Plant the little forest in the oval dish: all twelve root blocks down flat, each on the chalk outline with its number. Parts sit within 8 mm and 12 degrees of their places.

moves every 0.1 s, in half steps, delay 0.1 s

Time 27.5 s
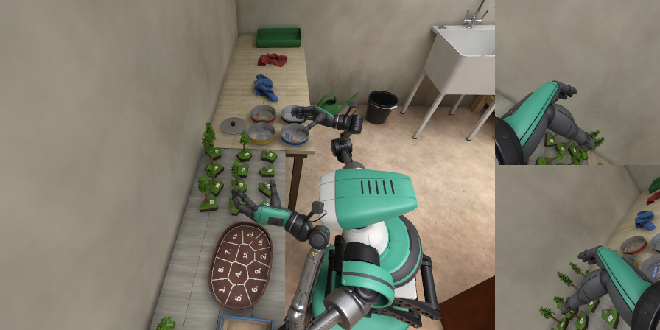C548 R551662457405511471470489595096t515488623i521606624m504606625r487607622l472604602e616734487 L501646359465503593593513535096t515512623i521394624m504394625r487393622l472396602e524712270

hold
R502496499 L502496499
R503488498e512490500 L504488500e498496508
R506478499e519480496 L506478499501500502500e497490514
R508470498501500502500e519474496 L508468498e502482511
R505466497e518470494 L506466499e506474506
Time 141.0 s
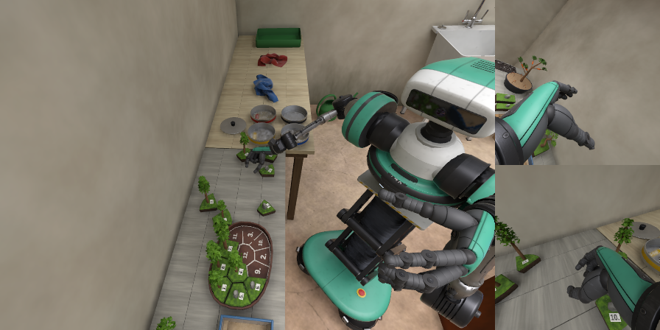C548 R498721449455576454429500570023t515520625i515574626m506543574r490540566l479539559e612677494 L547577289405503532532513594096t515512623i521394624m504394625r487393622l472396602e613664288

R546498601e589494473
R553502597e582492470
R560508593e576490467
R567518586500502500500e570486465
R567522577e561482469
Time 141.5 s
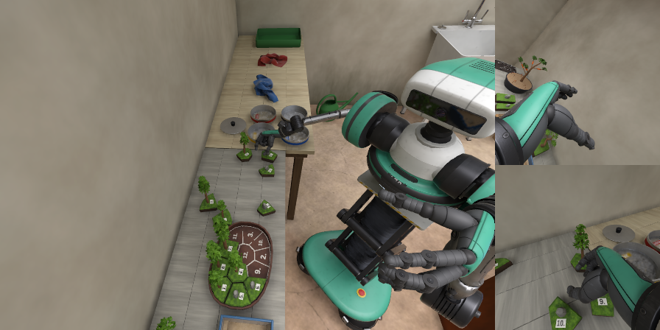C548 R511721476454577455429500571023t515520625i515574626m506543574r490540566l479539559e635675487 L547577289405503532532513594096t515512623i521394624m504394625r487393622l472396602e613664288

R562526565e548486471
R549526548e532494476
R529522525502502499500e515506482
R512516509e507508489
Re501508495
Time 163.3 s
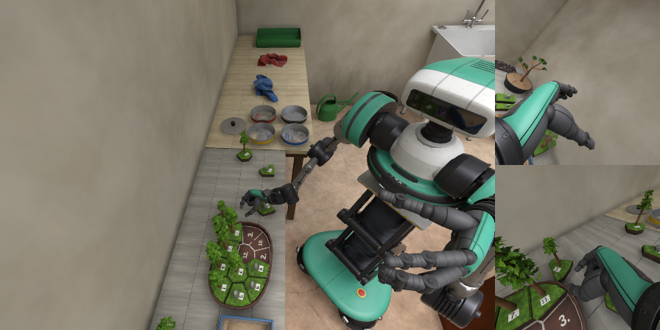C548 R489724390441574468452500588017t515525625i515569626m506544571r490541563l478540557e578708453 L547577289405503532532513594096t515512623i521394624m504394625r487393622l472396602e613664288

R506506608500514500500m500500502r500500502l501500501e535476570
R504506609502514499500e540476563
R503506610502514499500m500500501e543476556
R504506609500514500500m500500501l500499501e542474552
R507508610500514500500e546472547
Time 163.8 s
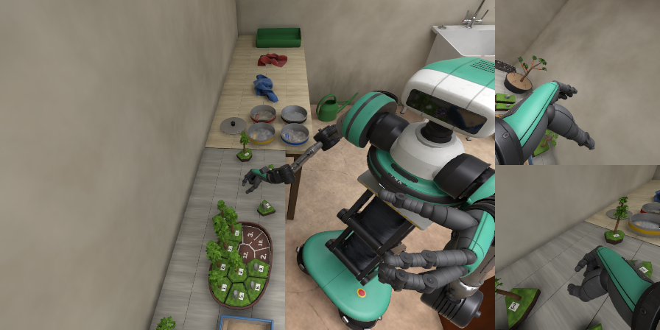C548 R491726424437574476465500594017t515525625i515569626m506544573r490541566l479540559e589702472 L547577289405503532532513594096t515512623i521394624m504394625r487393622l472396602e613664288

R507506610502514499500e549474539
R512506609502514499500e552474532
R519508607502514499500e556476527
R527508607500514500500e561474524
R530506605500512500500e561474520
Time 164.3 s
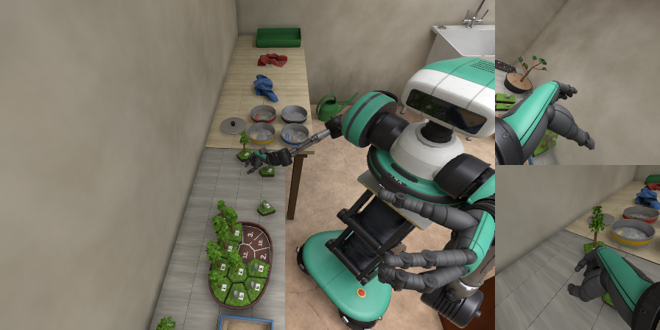C548 R494728454435575484476500597017t515525625i515569626m506544574r490541566l478539560e603694482 L547577289405503532532513594096t515512623i521394624m504394625r487393622l472396602e613664288

R530504605500510500500e559472516
R526502606502508499500e553470515
R517498599502506499500e538470513
R506496585e523476512
R494500557e503486510
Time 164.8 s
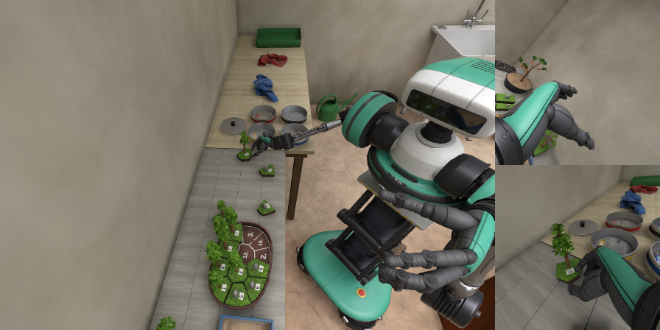C548 R501729482435575490484500599017t515525625i515569626m506544574r490541566l478539560e617686487 L547577289405503532532513594096t515512623i521394624m504394625r487393622l472396602e613663288

R489502528
R490500511
hold
hold
hold
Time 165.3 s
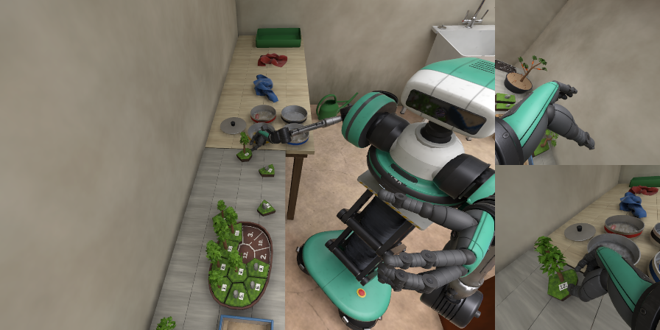C548 R499729491435575490485500599017t515525625i515569626m506544574r490541566l478539560e618684488 L547577289405503532532513594096t515512623i521394624m504394625r487393622l472396602e613664288

hold
hold
R501502497
hold
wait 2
R491502501
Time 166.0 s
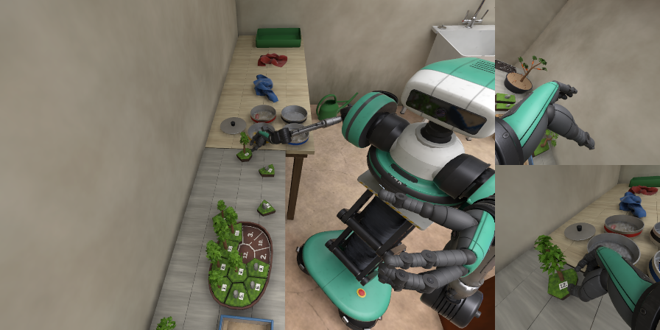C548 R500729490435575490485500599017t515525625i515569626m506544574r490541566l478539560e618685488 L547577289405503532532513594096t515512623i521394624m504394625r487393622l472396602e613664288

R481504500t500503500i500497500
R466506497t500505499i500496499r500500499
R457508498t500502500i500498500r500499500
R463508496e460504503
R475504496
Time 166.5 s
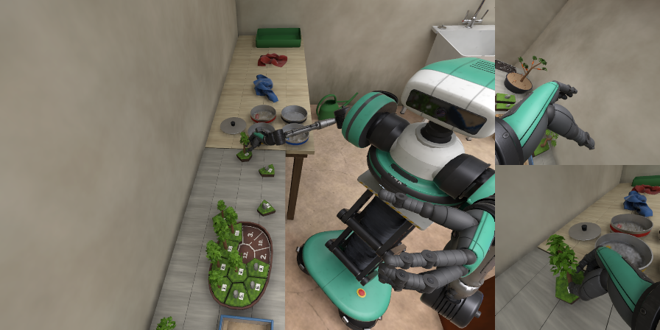C548 R492731490435575490485500599012t515528624i515567625m506544574r490540566l478539560e611687488 L547577289405503532532513594096t515512623i521394624m504394625r487393622l472396602e613664288

hold
R498500501
hold
R500500500t500506500i500495500
hold
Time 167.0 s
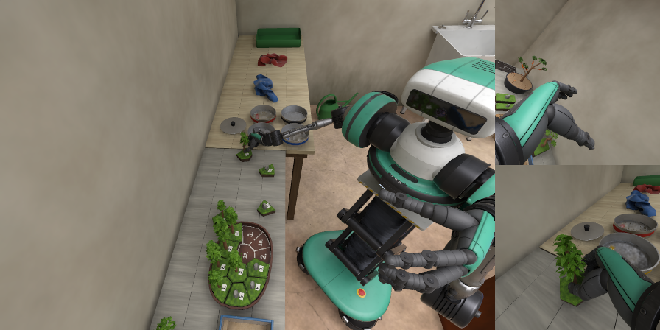C548 R490731490435575490485500599013t515527625i515567626m506544574r490540566l478539560e607687488 L547577289405503532532513594096t515512623i521394624m504394625r487393622l472396602e613664288

Rt500506500i500494500
Rt499505500i500494500
Rt500505500i501494500
Rt500501500i501494500
Rt500502499i500497499
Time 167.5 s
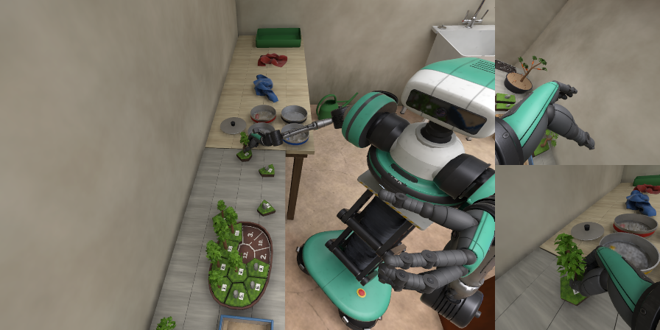C548 R489731490435575490485500599001t515535625i516559626m506544574r490540566l478539560e607687488 L547577289405503532532513594096t515512623i521394624m504394625r487393622l472396602e613664288

Rt500507498i501494498m500500499r500501499l501500499
Rt501513496i502490496m500500497r500500497l501500497
Rt501515495i502488495
Rt501513495m500500497r500500497l501500497
Rt501513496i502487496m500500497r500500497l501501497
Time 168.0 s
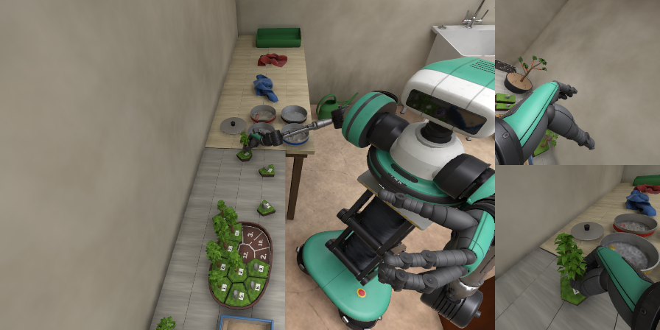C548 R490731490435575490485500599000t515536624i516557626m506544572r490540564l479539557e607687488 L547577289405503532532513594096t515512623i521394624m504394625r487393622l472396602e613664288

Rm500500497r500500497
Rm500500497r500500497l500500498
Ri502487495m500500497r500500497l500500498
R501494497
R500484493t502513496m500500497r500501498l500501498
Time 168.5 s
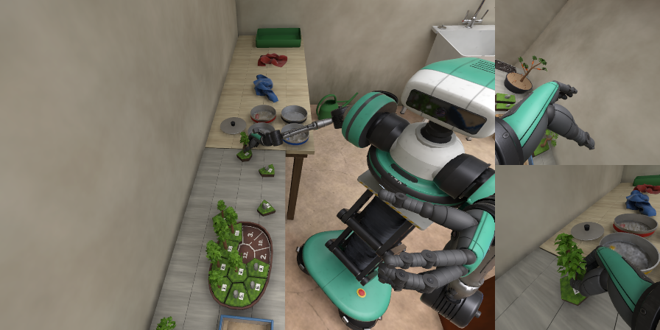C548 R490731490435575490485500599000t515536625i516557626m507544567r490540559l479540553e607687488 L547577289405503532532513594096t515512623i521394624m504394625r487393622l472396602e613664288

R501476478
R498472454500496500500m500500497l500501499
R499474428500494500500m500501498r500501499l500501499e483502499
R498482406500492500500e472506496
R498488394500492500500e464514491
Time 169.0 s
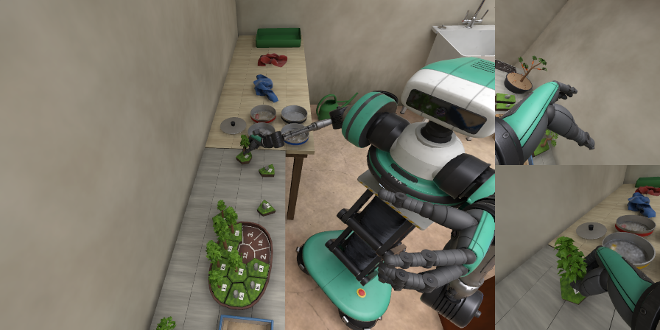C548 R489726478435575488482500598000t514536625i516556626m507545563r490541557l478541551e606687488 L547577289405503532532513594096t515512623i521394624m504394625r487393622l472396602e613663288

R498492392500492500500r499501499e460518487
R498490392500490500500e455518483
R500490391499490498500e452518477
R502490390499490498500e450518474
R502490390500488500500e449520470
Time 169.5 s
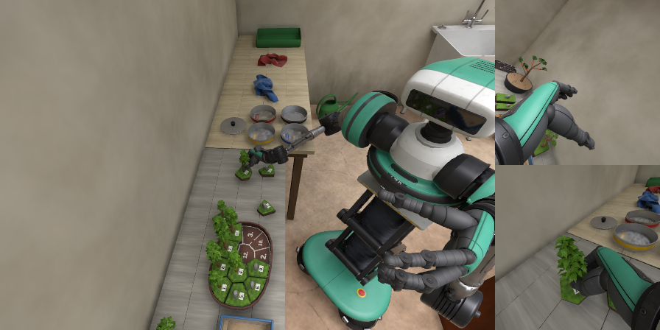C548 R489723448437575483474500597000t514536625i516556626m507545563r490542556l478541551e594692484 L547577289405503532532513594096t515512623i521394624m504394625r487393622l472396602e613663288

R503488391500486500500e450520467
R506488392500486500500e453522460
R508486393498486501500t504513496r500501499e457524456
R511488393498484501500e461524451
R513488392499482498500e464522447
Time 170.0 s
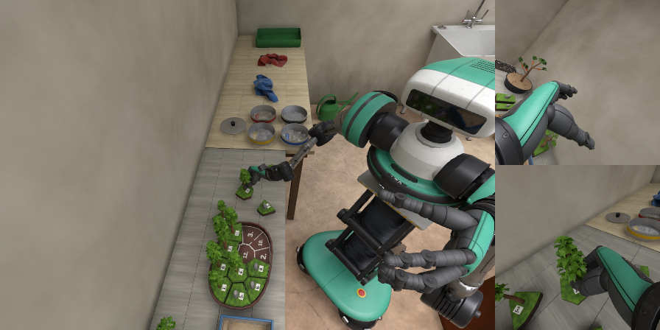C548 R490721417439575476463500593000t515536625i516556626m507545563r490542556l478541551e581698474 L547577289405503532532513594096t515512623i521394624m504394625r487393622l472396602e613663288

R513488392499480498500e467520445
R516490393500480500500e472520442
R516492393498482501500e475520438
R513494392498482501500e475518431
R510496392500484500500e477516425
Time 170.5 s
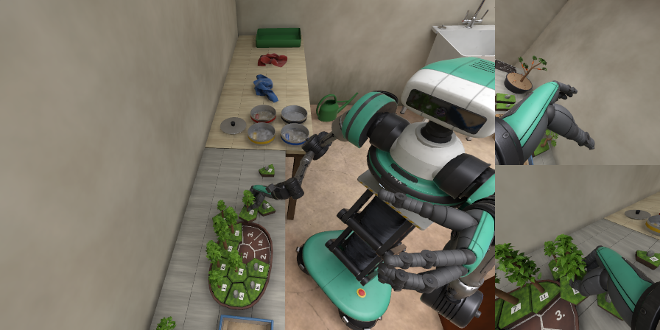C548 R494718388444575466448500585000t516536625i516556626m507545563r490543556l478541551e572704457 L547577289405503532532513594096t515512623i521394624m504394625r487393622l472396602e613664288

R503496391500486500500e477512418
R494500392498490501500e477506414
R485502400498492501500e477500418
R477502414500494500500e479494426
R477504437499496498500e484490442
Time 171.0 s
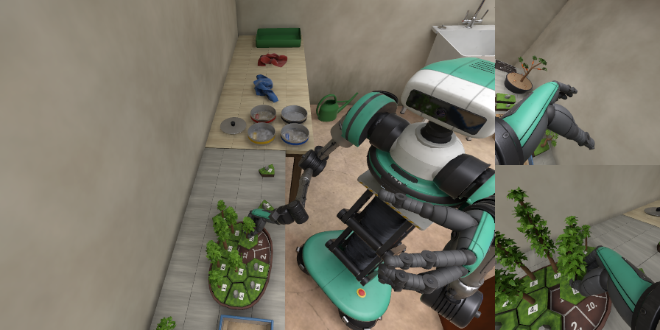C548 R492719359447575461440499580000t516536625i516556626m507545563r490543556l478541551e565706435 L547577289405503532532513594096t515512623i521394624m504394625r487393622l472396602e613664288

R481504460
R487500482
hold
hold
R501500502
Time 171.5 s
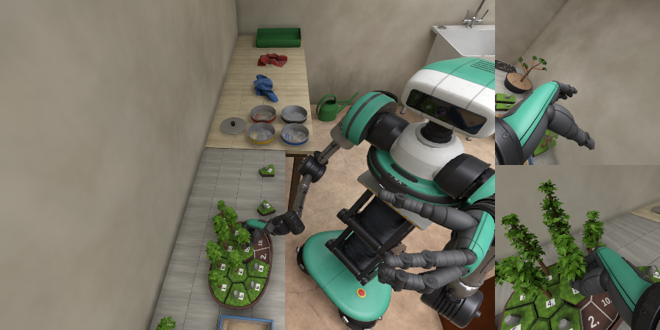C548 R489719351448576460439500579000t516536625i516556626m507545563r490543556l478541551e563704425 L547577289405503532532513594096t515512623i521394624m504394625r487393622l472396602e613664288

hold
R501500502500498500500
R500502504500496500500
R501502506502494499500
R501502506502494499500
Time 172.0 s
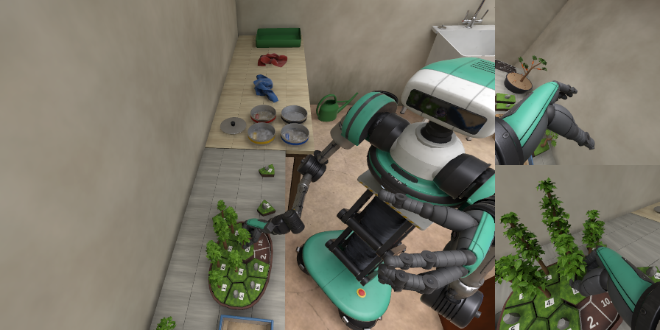C548 R489720351449576459437500578000t516536625i516556626m507545563r490543556l478541551e563705426 L547577289405503532532513594096t515512623i521394624m504394625r487393622l472396602e613664288

R501504506502496499500
R502508503
R502510499
R502510499
R500510500
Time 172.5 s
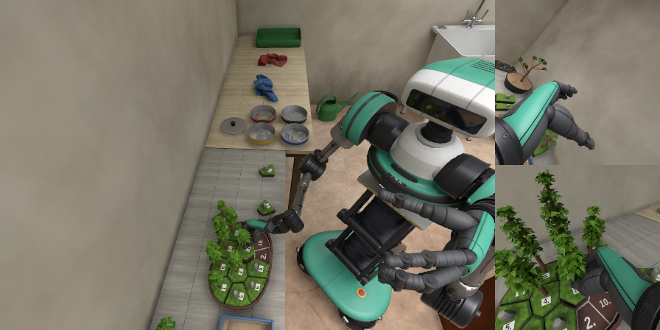C548 R489722352451576458435500576000t516536625i516556626m507545563r490543556l478541551e563705428 L547577289405503532532513594096t515512623i521394624m504394625r487393622l472396602e613664288

R501510502
R501510502
R500510500
R499510498499498498500
R499510498
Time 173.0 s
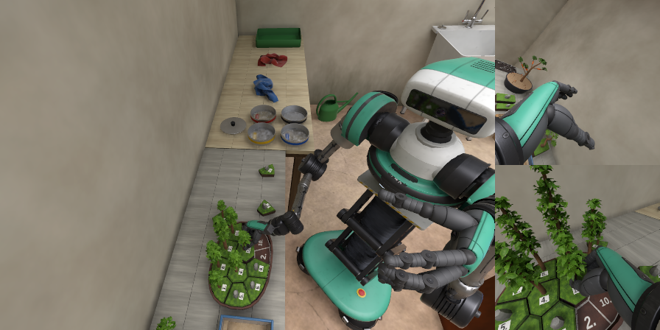C548 R489726352451577458435500576000t516536625i516556626m507545563r490543556l478541551e564705429 L547577289405503532532513594096t515512623i521394624m504394625r487393622l472396602e613664288

R497508499
R497508499
R497510499
R500510500
R502508499
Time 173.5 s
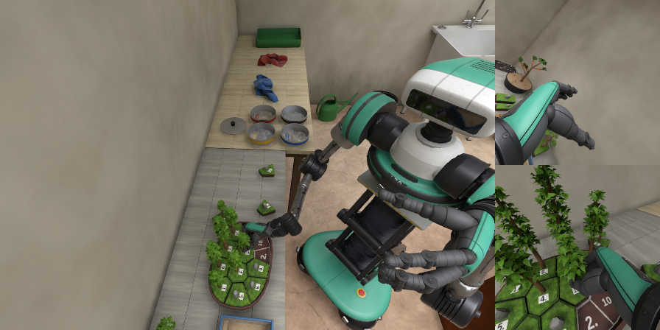C548 R488729352452577458435501576000t516536625i516556626m507545563r490543556l478541551e564706428 L547577289405503532532513594096t515512623i521394624m504394625r487393622l472396602e613664288

hold
hold
R501502502
hold
Rt500509497i501493497
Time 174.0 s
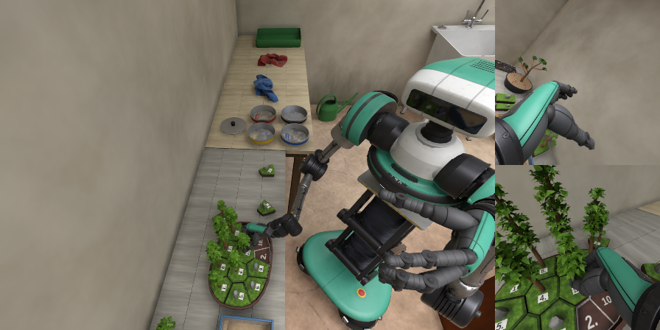C548 R488729352452577457434501576000t517536625i516556625m507545563r490543556l478541551e565706429 L547577289405503532532513594096t515512623i521394624m504394625r487393622l472396602e613664288

Rt500502499i500498499
R500500500t500499500i500501500
R500498500t500498500i500501500
R501496502t500498500i500502500
R510494508499500503500t500498500i500502500
R521492520t500494500i499506500m500500502r500499502l500499501e505504527
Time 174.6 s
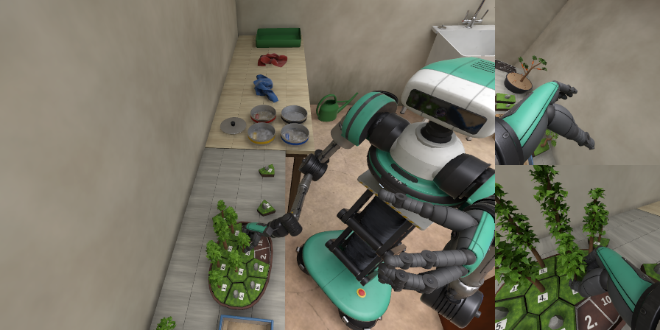C548 R488729352452577458434501576003t517534625i516558626m507545563r490543556l478541551e565706429 L547577289405503532532513594096t515512623i521394624m504394625r487393622l472396602e613664288

R535490531t499491500i499510500m500501504r500498506l501497503e509504539
R536486537498498501500t499498500i499503500m500499504r500499504l501498505
R525484541498496501500t499496500i499505500m500498507r500499503
R511482549500492500500t499494500i499507500r500499505l500500502
R497474569500482500500i500507500m499501504l500500502
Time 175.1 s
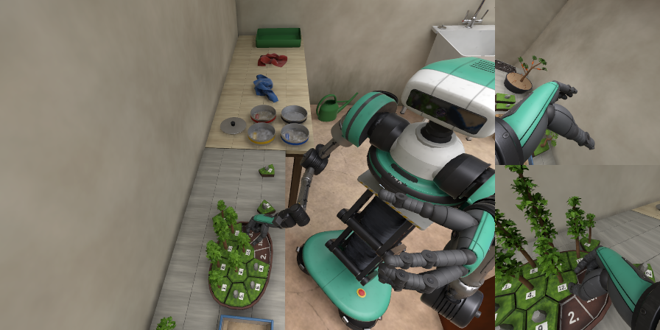C548 R496726360451575456433500575013t516527625i515566626m507544568r490541561l479539555e568707439 L547577289405503532532513594096t515512623i521394624m504394625r487393622l472396602e613664288

R487466587500474500500m499500502r500500504
R486464594502468499500m500500502l500500502e498440634
R491468591502464499500
R502476582500464500500m500500501l501500502
R514480571500464500500m500500501
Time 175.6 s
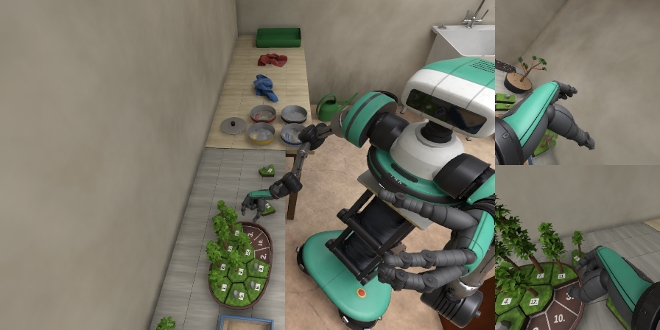C548 R494718382464576446417500556023t515521625i515573626m506544573r490540566l478539558e569695470 L547577289405503532532513594096t515512623i521394624m504394625r487393622l472396602e613664288

R523484558502464499500
R531488552501464497500e551432570
R535490551499464498500e573460552
R537490555500464500500
R540488555501464502500e571452537
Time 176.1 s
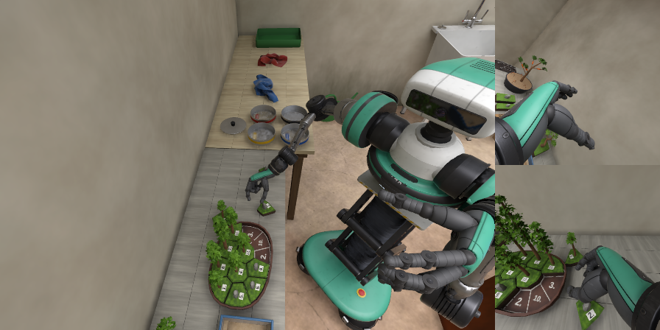C548 R502714398485576437403501524023t515521625i515573626m506543574r490540566l479539559e580674493 L547577289405503532532513594096t515512623i521394624m504394625r487393622l472396602e613664288

R542488554500464500500e570458528
R544490555502466499500e569462522
R542494552503468501500e558466515
R533504541501474502500e546482507
R516516528500480500500e528506500
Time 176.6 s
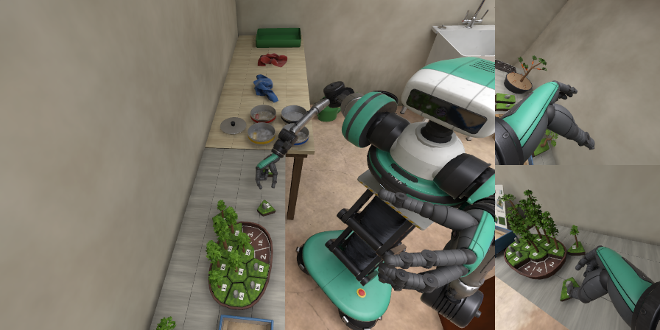C548 R514711412505577437400500492023t515521625i515573626m506543574r490540566l479539559e599663501 L547577289405503532532513594096t515512623i521394624m504394625r487393622l472396602e613664288

R496534509500488500500e504532491
R481552495e485550483
R470564481502500499500e474562476
R469562474502504499500e465550477
R477544477e472530484
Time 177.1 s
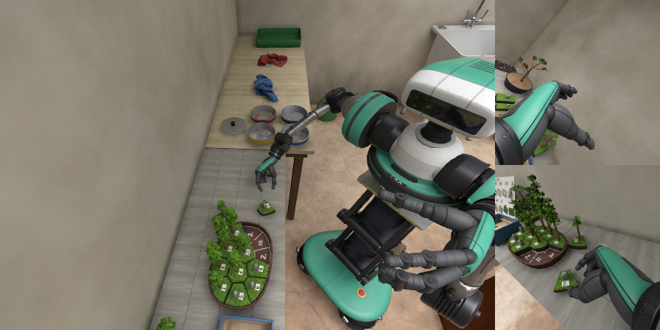C548 R513722414511577438401500483023t515521625i515573626m506543574r490540566l479539559e599672497 L547577289405503532532513594096t515512623i521394624m504394625r487393622l472396602e613664288

R491526485e483516491
R498510492501502502500e493506497
Re499502498
hold
hold
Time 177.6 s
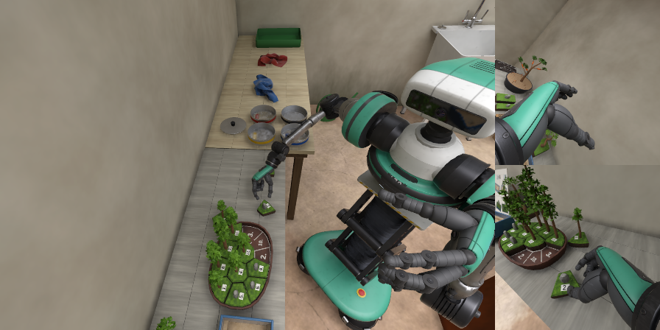C548 R509729410509578438401500485023t515521625i515573626m506543574r490540566l479539559e595676495 L547577289405503532532513594096t515512623i521394624m504394625r487393622l472396602e613663288

R500500500
hold
R500504496
R500510488t501503500i500498500
R500520477t500505499i500496499
R501528467t500502500i500499500
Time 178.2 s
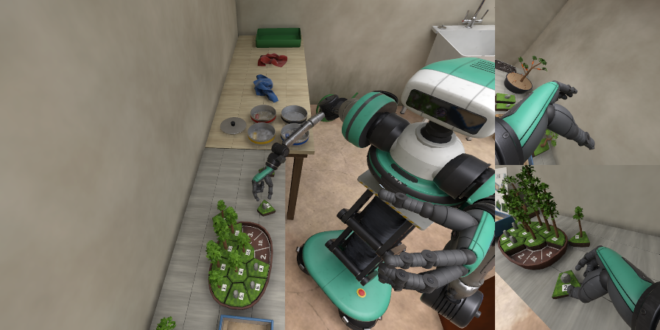C548 R509730408509578438401500485021t515522625i515572626m506543574r490540566l479539559e594677495 L547577289405503532532513594096t515512623i521394624m504394625r487393622l472396602e613664288

R502526468i500499500
R501520478t500499500
R501510490
R502502496
R502500499
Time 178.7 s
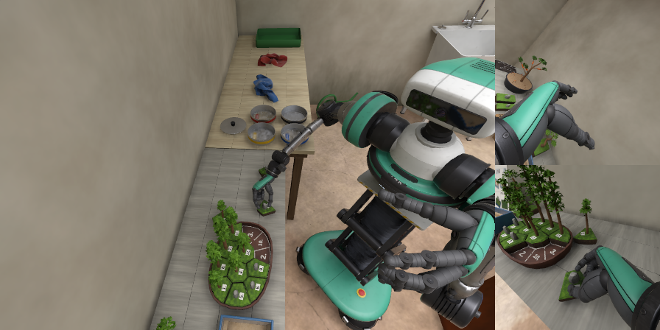C548 R509736403509578438401500485019t515523624i515571625m506543574r490540566l479539559e592682491 L547577289405503532532513594096t515512623i521394624m504394625r487393622l472396602e613664288

Rt500501500
Rt500505500i499495500
Ri500495500
Rt500505500i500495500
Rt500504500i500494500
Rt500504500i500495500
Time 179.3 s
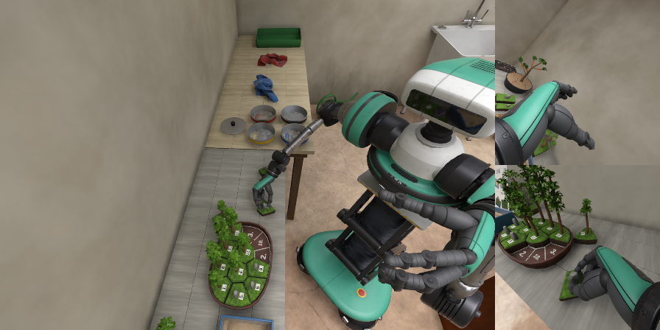C548 R510736402509578438401500485012t515528624i515566625m506543574r490540566l479539559e592683491 L547577289405503532532513594096t515512623i521394624m504394625r487393622l472396602e613664288

Rt500504500i501494500
Rt500505500
Rt500503499i501495499
Rt500508497i501491497m500500497r500500498l500501498
Rt501512496i502487495r500500497l500500497
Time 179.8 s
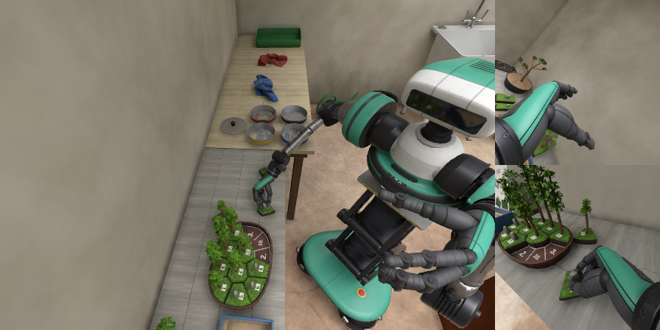C548 R510736402509578438401500485007t515531625i516562626m506544574r490540566l479539559e592682491 L547577289405503532532513594096t515512623i521394624m504394625r487393622l472396602e613664288

Rm500500497r500500497
Rt501513496i502488496m500500497r500500497l501500498
Rm500500497r500500497l501501498
Rm500500497r500500497l501501498
hold
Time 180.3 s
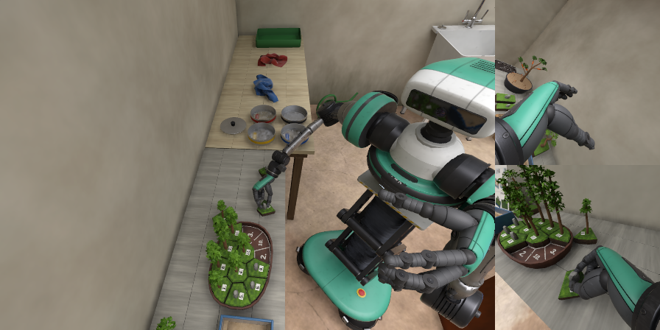C548 R510736402509578438401500485005t516532624i516560625m506544570r490540562l479539556e592683491 L547577289405503532532513594096t515512623i521394624m504394625r487393622l472396602e613664288

Rm500500497r500500497l500500498
hold
R499498503
Rm500500497r500501498l500501498
hold
hold
